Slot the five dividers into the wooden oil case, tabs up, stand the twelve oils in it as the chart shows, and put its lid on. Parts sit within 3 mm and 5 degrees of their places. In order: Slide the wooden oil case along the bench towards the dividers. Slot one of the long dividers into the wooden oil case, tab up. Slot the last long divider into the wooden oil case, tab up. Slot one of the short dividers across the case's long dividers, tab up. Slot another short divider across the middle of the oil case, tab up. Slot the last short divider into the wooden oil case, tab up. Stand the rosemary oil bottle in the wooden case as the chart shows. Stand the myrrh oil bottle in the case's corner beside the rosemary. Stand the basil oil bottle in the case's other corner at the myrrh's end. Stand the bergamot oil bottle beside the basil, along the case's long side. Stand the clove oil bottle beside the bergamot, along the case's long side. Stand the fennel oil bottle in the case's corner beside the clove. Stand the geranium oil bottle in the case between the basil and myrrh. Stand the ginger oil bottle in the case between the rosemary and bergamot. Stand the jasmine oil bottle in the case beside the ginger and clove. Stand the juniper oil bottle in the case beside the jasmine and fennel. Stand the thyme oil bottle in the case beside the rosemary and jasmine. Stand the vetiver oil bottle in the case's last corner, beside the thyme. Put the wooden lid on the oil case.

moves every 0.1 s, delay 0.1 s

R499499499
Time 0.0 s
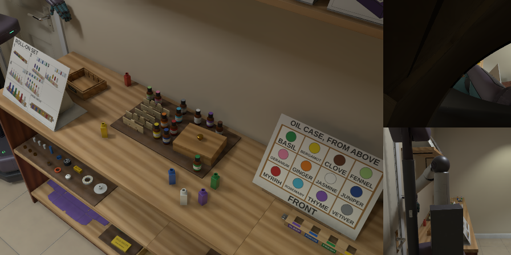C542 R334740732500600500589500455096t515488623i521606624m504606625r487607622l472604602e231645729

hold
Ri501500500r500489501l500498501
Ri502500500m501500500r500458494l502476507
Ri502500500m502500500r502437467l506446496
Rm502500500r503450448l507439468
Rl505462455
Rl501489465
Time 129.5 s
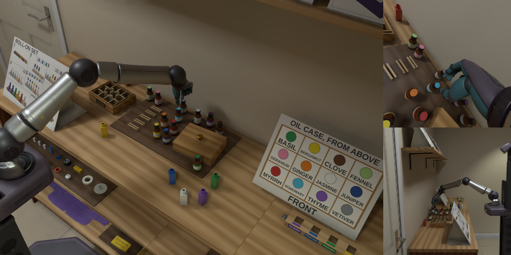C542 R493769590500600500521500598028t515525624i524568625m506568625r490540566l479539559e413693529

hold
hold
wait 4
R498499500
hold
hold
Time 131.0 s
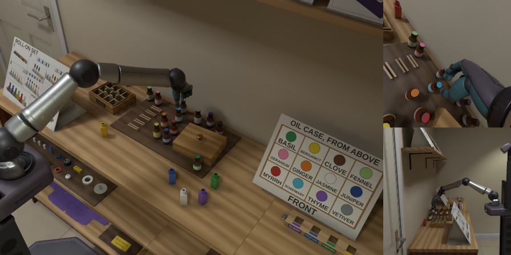C542 R492773591500600500521500598028t515525624i524568625m506568625r490540566l479539559e413694530

R498523500
R499518499
R499510499
hold
hold
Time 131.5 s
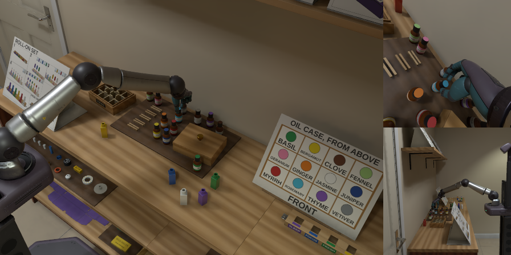C542 R492781591500600500521500598028t515525624i524568625m506568625r490540566l479539559e414697531

hold
hold
Rt500505500i500495500m500495500
hold
Ri500495500m500495500
Rt500504500i500495500m500495500
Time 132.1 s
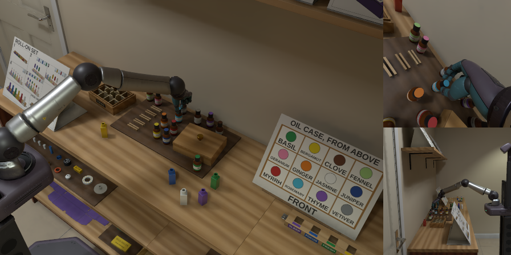C542 R492781591500600500521500598019t515529624i524563625m506563625r490540566l479539559e414697531

Rt500504500i500495500m500495500
Rt500499500i500495500m500495500
Rt500504499i499499499m500498499
Rt501512496i499497498m500496497r500500498l500500498
Rt502519494i499495498m499495497r500500497
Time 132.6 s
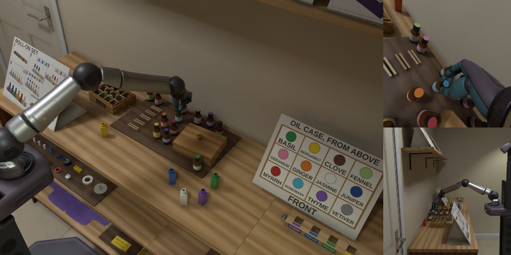C542 R492781591500600500521500598016t515530624i524560625m507560625r490540565l479539559e414697531

Ri499493498m499493497l501500497
R499493499t501516495i499492498r500500497
R499482499i498491497m500492496r500500497l501500498
R491471502500498499500l500500498
R475465508500494499500r500500497l500500498e484474499
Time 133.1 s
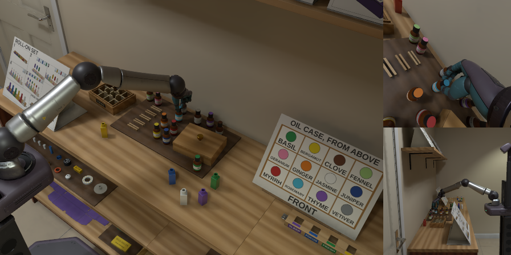C542 R492777591500600500521500598014t516532624i524560625m506560625r491540561l479539555e413695531

R458468515500490500500
R444476520500487500500m500493497r500501497l500501498
R436483522500485500500
R432488524500484500500
R430490524500483500500t500516495r499501499l500501498e472475503
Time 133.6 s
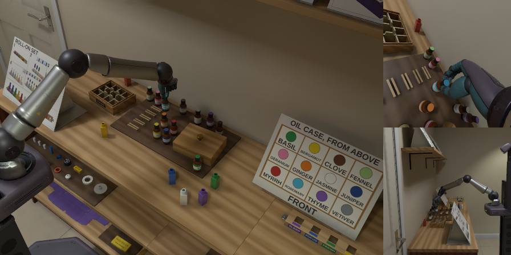C542 R471768599501600500504500600014t516532624i524560625m506560625r491541558l479540553e402682532

R430490524500483500500
R431490524500483501500
R431490524500483501500r500501499
R431491524500483501500
R431491524500483500500
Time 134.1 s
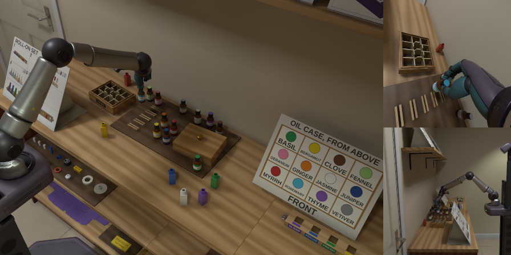C542 R443764610500600501480500598014t515532624i524560625m506561625r490542556l478541551e390674534

R431490524500483500500e476489504
R431490524500484500500e477491504
R431490524500484500500e478493505
R431491523499484500500e478495507
R435495522500484500500
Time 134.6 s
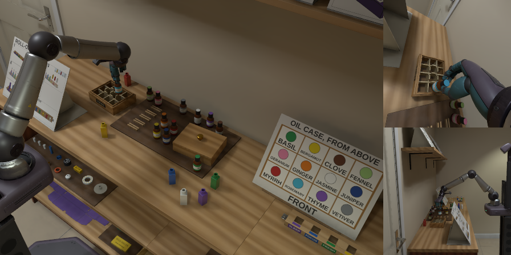C542 R415761621501600500458500591014t515532624i524560625m506561625r490542556l478541551e380670535

R444503519500486500500
R458511514500490501500
R476516508500494501500
R489515503
R497510500
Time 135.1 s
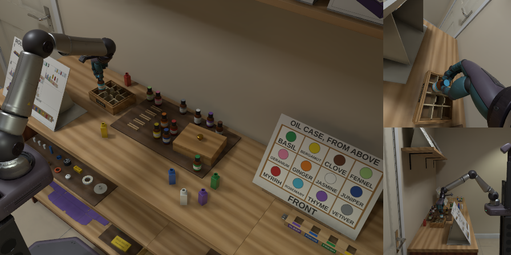C542 R399765627500600500446500584014t515532624i524560625m506561625r490542556l478541551e376671539

hold
hold
R501500498
hold
hold
hold
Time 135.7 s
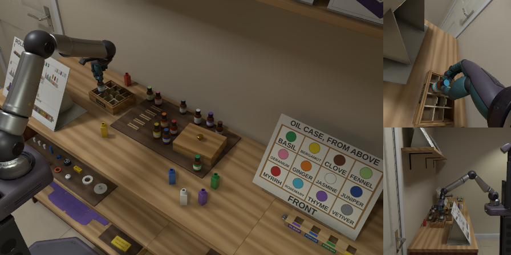C542 R399766627500600500446500584014t515532624i524560625m506561625r490542556l478541551e377672540

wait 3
R501499498
hold
hold
R501506498
R501515499501500501500
R501524499
R501529499
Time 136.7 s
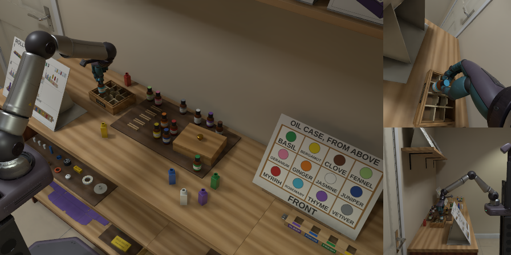C542 R400770627499600501446499584014t515532624i524560625m506561625r490542556l478541551e378674541

R500529499
R500527498
R500521498
R500514499
R500507499
